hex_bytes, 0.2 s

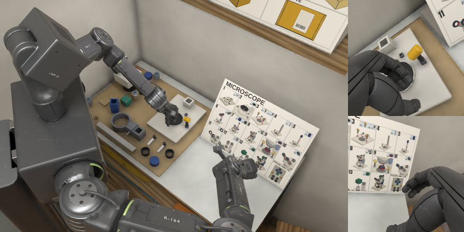R 219 1008 571, -10 95 30, 94 0 33, 55, tips 13 6 104, 20 73 105, 5 73 106, -8 34 55, -18 32 50. L -19 1162 895, -3 97 -23, -52 -22 -82, 25, tips 13 -21 104, 20 -58 105, 5 -58 106, -8 -34 56, -18 -33 50. Base. Camera 1278, 0 78 62, 100 0 0

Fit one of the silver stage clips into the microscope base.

80080080080080080052780080080080080080080080080080080080080080080080B8D58D6904762AD4AFF800800800800800800800800800800800800800800800800800800
